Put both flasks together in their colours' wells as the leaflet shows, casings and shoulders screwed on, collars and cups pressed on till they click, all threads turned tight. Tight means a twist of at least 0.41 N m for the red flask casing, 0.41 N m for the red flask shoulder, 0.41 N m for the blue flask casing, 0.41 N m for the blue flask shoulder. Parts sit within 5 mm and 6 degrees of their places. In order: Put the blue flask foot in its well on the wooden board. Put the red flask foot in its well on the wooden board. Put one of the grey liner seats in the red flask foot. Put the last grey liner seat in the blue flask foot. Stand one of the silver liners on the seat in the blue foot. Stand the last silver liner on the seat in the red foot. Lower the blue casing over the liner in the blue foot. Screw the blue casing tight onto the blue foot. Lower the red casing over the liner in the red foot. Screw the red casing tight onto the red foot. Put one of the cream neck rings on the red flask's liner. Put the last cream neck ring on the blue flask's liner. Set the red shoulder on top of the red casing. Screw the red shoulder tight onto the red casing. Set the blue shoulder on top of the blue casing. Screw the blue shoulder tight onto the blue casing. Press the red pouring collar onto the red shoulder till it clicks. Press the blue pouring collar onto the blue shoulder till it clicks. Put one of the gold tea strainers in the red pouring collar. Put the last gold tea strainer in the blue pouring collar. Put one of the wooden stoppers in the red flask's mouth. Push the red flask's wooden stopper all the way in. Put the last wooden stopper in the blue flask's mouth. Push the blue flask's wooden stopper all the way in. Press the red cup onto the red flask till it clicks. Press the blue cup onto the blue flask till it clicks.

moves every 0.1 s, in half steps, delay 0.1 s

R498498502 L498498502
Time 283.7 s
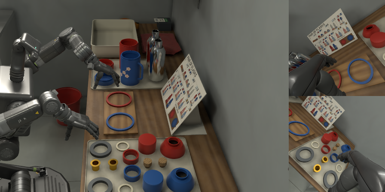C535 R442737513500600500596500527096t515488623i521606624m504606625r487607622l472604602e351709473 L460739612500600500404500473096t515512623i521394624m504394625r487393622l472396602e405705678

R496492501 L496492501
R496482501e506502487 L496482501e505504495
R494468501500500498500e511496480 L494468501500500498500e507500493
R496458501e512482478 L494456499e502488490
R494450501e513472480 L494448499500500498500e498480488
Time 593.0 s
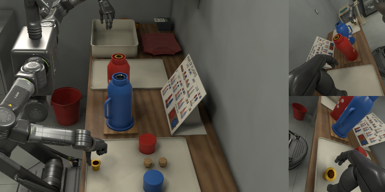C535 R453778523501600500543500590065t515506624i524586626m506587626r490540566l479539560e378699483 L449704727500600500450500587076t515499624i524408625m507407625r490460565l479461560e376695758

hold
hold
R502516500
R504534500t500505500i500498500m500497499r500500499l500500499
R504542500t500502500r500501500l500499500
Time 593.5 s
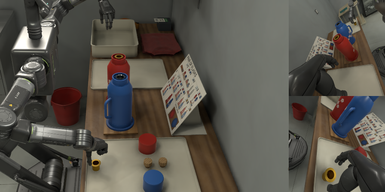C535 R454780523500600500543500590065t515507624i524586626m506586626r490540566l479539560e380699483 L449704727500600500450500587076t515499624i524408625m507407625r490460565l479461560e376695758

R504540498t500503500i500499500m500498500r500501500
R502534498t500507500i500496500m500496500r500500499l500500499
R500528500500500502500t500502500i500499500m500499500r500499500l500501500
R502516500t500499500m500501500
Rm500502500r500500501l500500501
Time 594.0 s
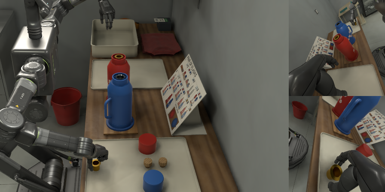C535 R454789523499600500543500590055t515513625i524583626m506582625r490540565l478539559e385700482 L449704727500600500450500587076t515499624i524408625m507407625r490460565l479461560e376695758

R502500500
hold
Rt500503500i500497500m500497500
Rt500509500i500492500m500492500
Rt500512500i500488500m500488500
Rt500511500i500488500m500488500
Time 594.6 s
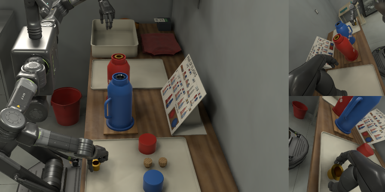C535 R454789523500600500543500590044t515517625i524576626m506576625r490540566l478539560e385700482 L449704727500600500450500587076t515499624i524408625m507407625r490460565l479461560e376695758

Rt500510500i500487500m500488500
Rt500510500i500489500m500488500
Rt500499500i500498500m500499500
Rt500505499i499498499m500500499r500500499l501500499
Rt501510497i499497498m500498498r500500497l501500497
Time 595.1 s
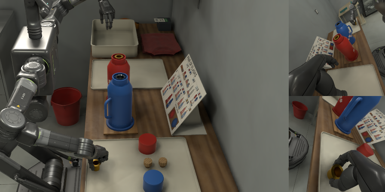C535 R454789523500600500543500590031t515522625i524567626m507568626r490540566l478539560e385700482 L449704727500600500450500587076t515499624i524408625m507407625r490460565l479461560e376695758

Rt501513497i499495498m500496498
Rt501511497m500495498r500500497l501500497
Rt501512498i499492499m499493498r500500497l501500498
Rr500500497l500500498
Rr500500497l500500498
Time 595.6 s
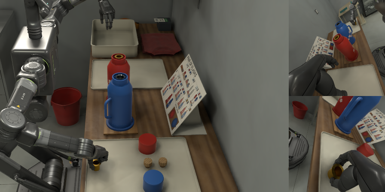C535 R454789523500600500543500590028t515524625i524567626m506568625r490540561l479539555e385700482 L449704727500600500450500587076t515499624i524408625m507407625r490460565l479461560e376695758

hold
Rt501512497m500494498r500501497l500501498
R502494500
R504472504e484504501
R505446512r500501498l500501498e474504502
R511424533498504502500e478502502
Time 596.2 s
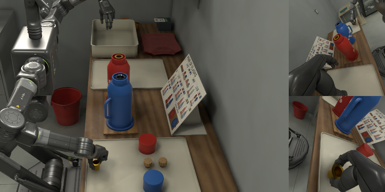C535 R454786524500600500543500590028t515524624i524566626m506568625r490541558l479540553e382700483 L450704727500600500450500587076t515499624i524408625m507407625r490460565l479461560e376695758

R518412552496506502500
R522412566496508504500r499502499l500501499
R524416572496508504500
R524416574496508504500
R524414574496510504500
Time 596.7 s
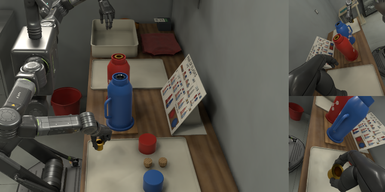C535 R459764539498600496548505588028t515524624i524566626m506568625r490543556l478542551e386699482 L449704727500600500450500587076t515499624i524408625m507407625r490460565l479461560e376695758

R524416572496510504500
R524418570496510504500
R524416572496508504500
R524416572496508504500
R524416574496510504500
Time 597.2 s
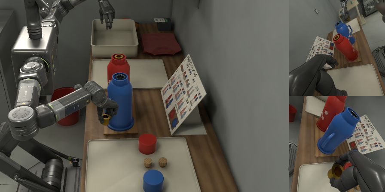C535 R464742557495600492554510583028t515524624i524566626m506568625r490543556l478542550e406696485 L450704727500600500450500587076t515499624i524408625m507407625r490460565l479461560e376695758

R524418572496510504500e593458534
R524414572496508504500e591444540
R524416572496508504500e588440550
R524418574496510504500
R524422576496510504500
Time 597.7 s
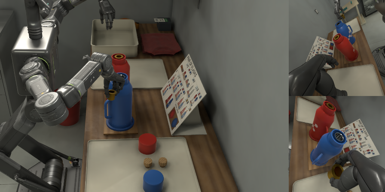C535 R470720576491599488561515578028t515524624i524566626m506568625r490543556l478542550e429683496 L450704728500600500450500587076t515499624i524408625m507407625r490460565l479461560e376695758

R527432585496510504500
R528448593496510506500
R530464597494512505500
R528480593494512503500e558454593
R520506566496508502500e537476561
